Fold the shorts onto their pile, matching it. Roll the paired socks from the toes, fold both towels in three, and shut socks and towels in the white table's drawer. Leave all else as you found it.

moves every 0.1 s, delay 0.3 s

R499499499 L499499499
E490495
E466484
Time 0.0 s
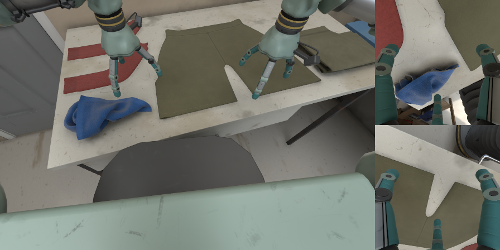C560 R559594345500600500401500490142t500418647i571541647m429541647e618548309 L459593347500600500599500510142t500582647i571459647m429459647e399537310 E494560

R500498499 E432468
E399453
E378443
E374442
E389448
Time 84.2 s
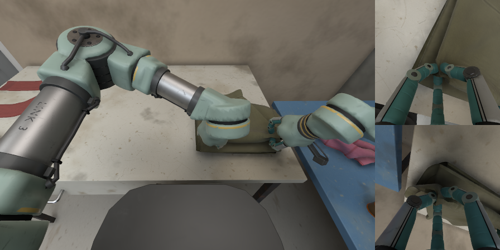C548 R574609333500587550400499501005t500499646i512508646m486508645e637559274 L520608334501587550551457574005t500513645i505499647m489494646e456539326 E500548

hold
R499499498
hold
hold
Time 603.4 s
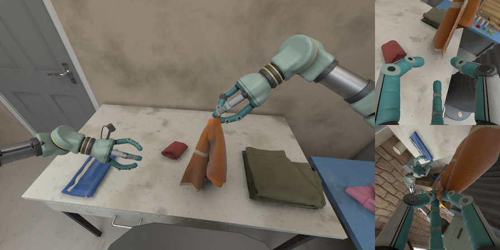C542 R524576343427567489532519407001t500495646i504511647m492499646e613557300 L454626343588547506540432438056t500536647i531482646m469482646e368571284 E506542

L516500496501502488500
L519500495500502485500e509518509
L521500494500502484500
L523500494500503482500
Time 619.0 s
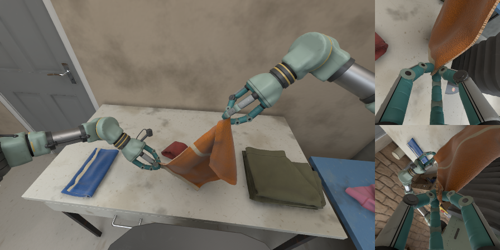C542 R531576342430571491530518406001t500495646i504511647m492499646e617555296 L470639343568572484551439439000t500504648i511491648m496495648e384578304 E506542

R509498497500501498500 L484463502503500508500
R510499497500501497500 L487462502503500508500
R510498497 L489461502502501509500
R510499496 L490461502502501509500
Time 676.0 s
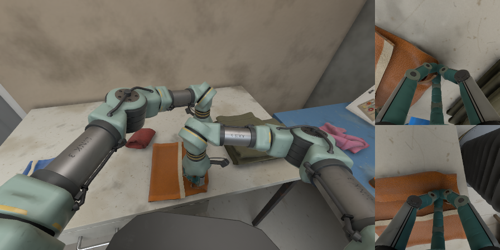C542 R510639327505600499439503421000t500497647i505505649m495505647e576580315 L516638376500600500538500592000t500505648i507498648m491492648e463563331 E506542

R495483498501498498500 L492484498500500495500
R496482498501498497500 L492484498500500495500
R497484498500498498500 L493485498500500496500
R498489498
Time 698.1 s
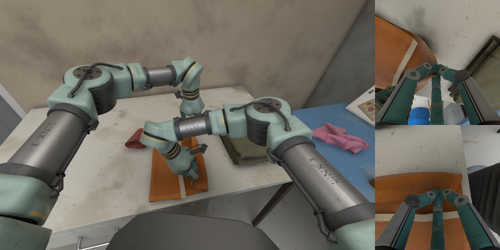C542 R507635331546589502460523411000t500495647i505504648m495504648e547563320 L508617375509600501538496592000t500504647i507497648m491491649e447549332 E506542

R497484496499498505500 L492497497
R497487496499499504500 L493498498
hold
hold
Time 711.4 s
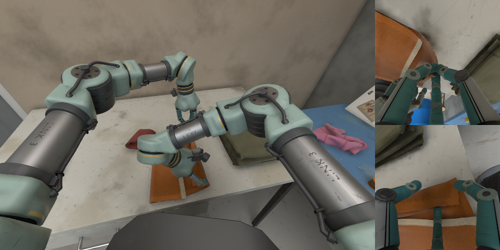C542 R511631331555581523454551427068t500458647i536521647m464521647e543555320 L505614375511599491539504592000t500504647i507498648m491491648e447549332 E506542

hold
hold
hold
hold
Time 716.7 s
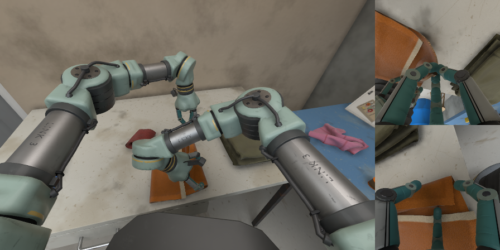C542 R509633329555581523454551427068t500458647i536521647m464521647e540557319 L505614375511599491539504592000t500504647i508498648m492491648e447549332 E506542

hold
hold
hold
hold
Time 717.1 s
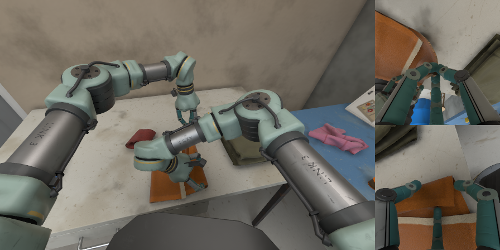C542 R509635330555581523454551427068t500458647i536521647m464521647e541558319 L505614375511599491539504592000t500504647i508498648m492491648e447549332 E506542

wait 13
R498497499 L500498498
R494496498 L499496498
R490494498 L498495498
R487493497 L497493498
R485493497 L497493498
R484494496 L497492498
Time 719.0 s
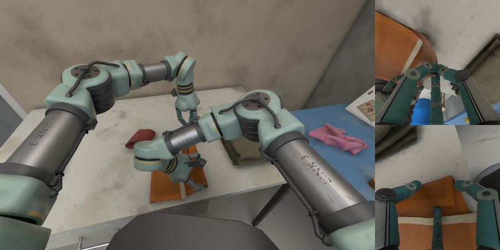C542 R508635330555581523454551427068t500458647i536521647m464521647e539558319 L504614375511599491539504592000t500504647i508498648m492491648e446548332 E506542

R484495496 L497492497
R485497496 L496491497
R485497496 L496491497
R485498496 L496491497
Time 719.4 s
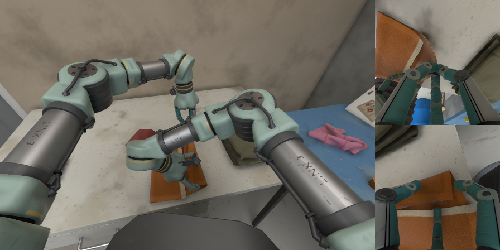C542 R504633329555581523454551427068t500458647i536521647m464521647e535557318 L503612375511599491539504592000t500504647i508498648m492491648e445547332 E506542

R485498496 L497492497
R486499497 L497493498
R489499497 L498494498
R491499497 L498495498
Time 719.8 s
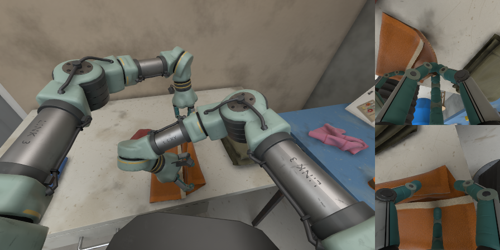C542 R499632328555581523454551427068t500458647i536521647m464521647e530557317 L502610375511599491539504592000t500504647i508498648m492491648e444546332 E506542

hold
hold
hold
hold
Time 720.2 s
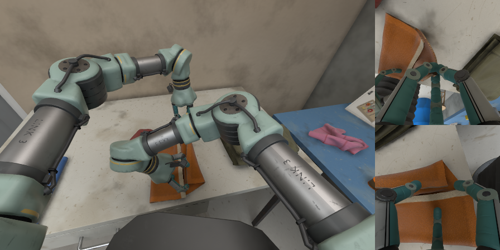C542 R495633328555581523454551427068t500458647i536521647m464521647e527557316 L501609375511599491539504592000t500504647i508499648m492491648e443545332 E506542

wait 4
R504498500
R508498502
R512498503
R514498504
R514498504
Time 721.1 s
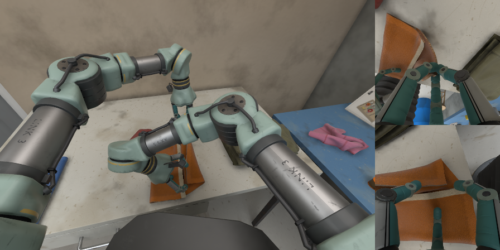C542 R495632328555581523454551427068t500458647i536521647m464521647e528557316 L501608375511599491539504592000t500504647i508499648m492491648e443545332 E506542

R513498503
R509498502
hold
hold
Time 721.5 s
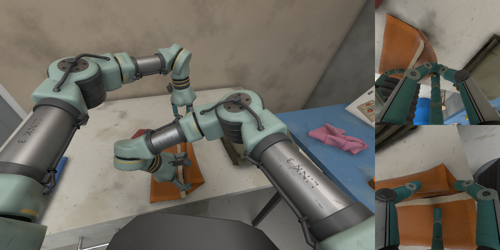C542 R499632329555581523454551427068t500458647i536521647m464521647e531557317 L501608375511599491539504592000t500504647i508499648m492491648e443545332 E506542

hold
hold
Rt500515501i490494501m491505500
Rt500510504i493496503
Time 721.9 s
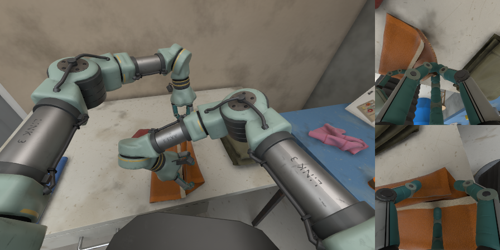C542 R500632330555581523454551427068t500458647i536521647m464521647e532556318 L501608375511599491539504592000t500504647i508499648m492491648e443545332 E506542

Rt500511503i493496503
Rt500515500i493496502
Rt500518497i490494500
Rt500516496i489493499
Ri488493498
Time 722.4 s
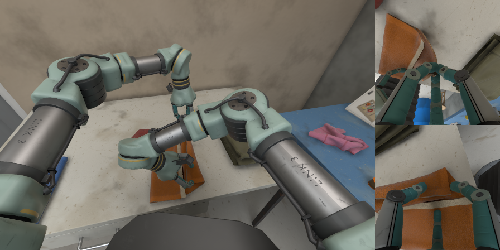C542 R500632330555581523454551427060t500471650i529517650m456526647e532556318 L501608375511599491539504592000t500504647i508499648m492491648e443545332 E506542

Rt500504499i488493497
Ri490495497
hold
Ri497498499
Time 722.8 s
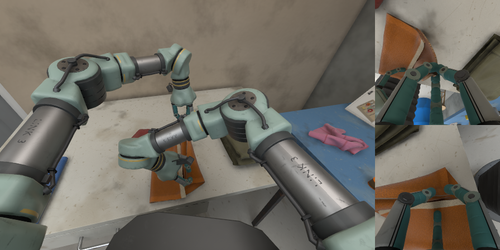C542 R500632330555581523454551427040t500489647i518510649m455526647e532556318 L501608375511599491539504592000t500504647i508499648m492491648e443545332 E506542

Ri499499500
hold
hold
R502497499498499502500
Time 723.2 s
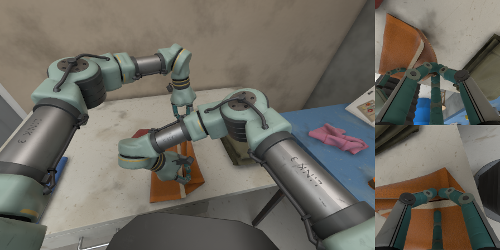C542 R500632330555581523454551427032t500490647i508505647m455526647e532556318 L501608375511599491539504592000t500504647i508499648m492491648e443545332 E506542

R503496499497498504500
R505494500495497506500
R506494500494495508500
R507493501493494510500
R507493501492494511500
R507494501491493512500
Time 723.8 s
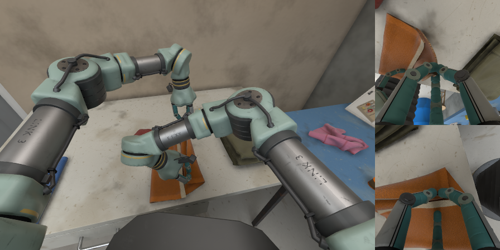C542 R501631330550584521454546424032t500490647i508505647m455526647e537556319 L501608375511599491539504592000t500504647i508499648m492491648e443545332 E506542

R508495501491493512500
R508497500492492513500
R509498500492492514500
R509500500492490516500
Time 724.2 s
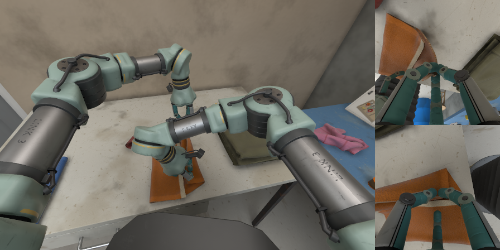C542 R502630330540590517455535418032t500490647i508505647m455526647e545556320 L501608375511599491539504592000t500504647i508499648m492491648e443545332 E506542

R510500500492489518500
R511502501492489519500
R512503501492488519500
R512504501492488519500
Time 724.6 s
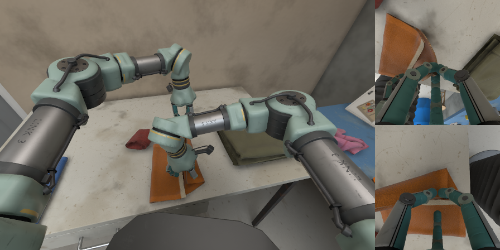C542 R505630330521597511459519411032t500490647i508505647m455526647e561560320 L501608375511599491539504592000t500504647i508499648m493491648e443545332 E506542

R511504501492489518500e545527488
R510504500492490516500
R508505500493491514500
R506505500495493511500
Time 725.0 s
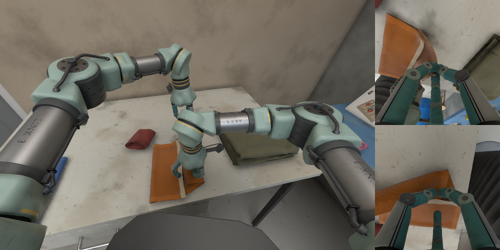C542 R507632331501600503469504405032t500490647i508505647m455526647e576567318 L501608375511599491539504592000t500504647i508499648m493491648e442545332 E506542

R504505499497495508500
R503506499498497505500
R501506499
R500507499
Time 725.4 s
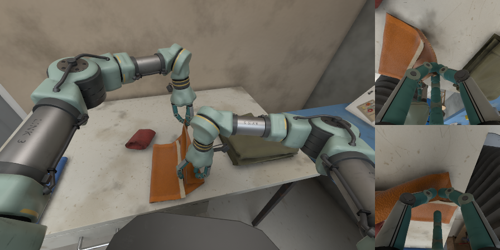C542 R509633331487599497477494403032t500490647i508505647m455526647e584573314 L501608375511599491539504592000t500504647i508499648m493491648e442545332 E506542

R500508499
R500509499
R500509499
R500509499
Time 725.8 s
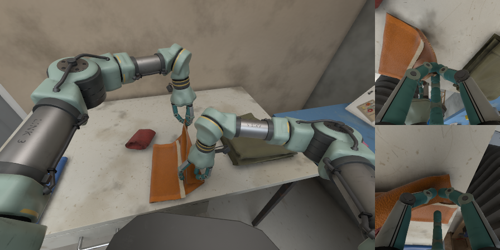C542 R509636331485599495479492403032t500490647i508505647m455526647e585575314 L501608375511599491539504592000t500504647i508499648m493491648e442545332 E506542

R500508499
R500507499
R500505499
hold
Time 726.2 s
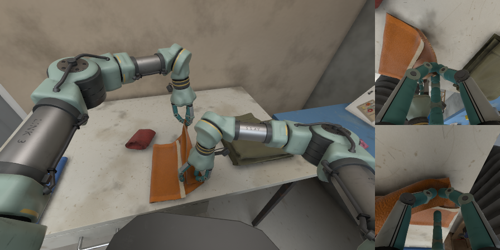C542 R509639331485599495479492403032t500490647i508505647m455526647e585577313 L501608375511599491539504592000t500504647i508499648m493491648e442545332 E506542

hold
hold
Rm509495500
Rm510494502
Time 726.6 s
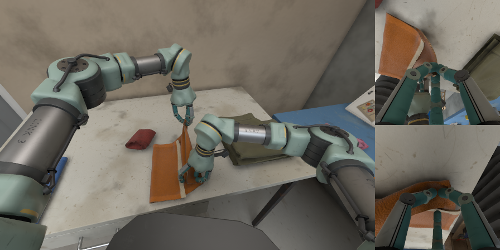C542 R509640331485599495479492403032t500490647i508505647m455526647e585578313 L501608375511599491539504592000t500504647i508499648m493491648e442545332 E506542

Rm512493501
Rm516491497
Rm516491496
Rm516491495
Rm513492496
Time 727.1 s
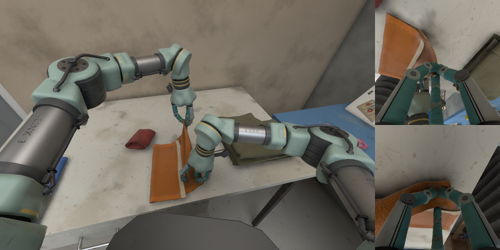C542 R509640331485599495479492403021t500490647i508505647m468518647e585578313 L501608375511599491539504592000t500504647i508499648m493491648e442545332 E506542

Rm512493496
Rm511493496
Rm511494496
Rm511494495
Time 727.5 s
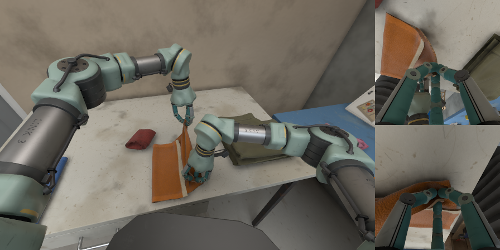C542 R509640331485599495479492403008t500490647i508505647m485508642e585578313 L501608375511599491539504592000t500504647i508499648m493491648e442545332 E506542

Rm511494495
Rm512494494
Rm512494494
Rm513494493
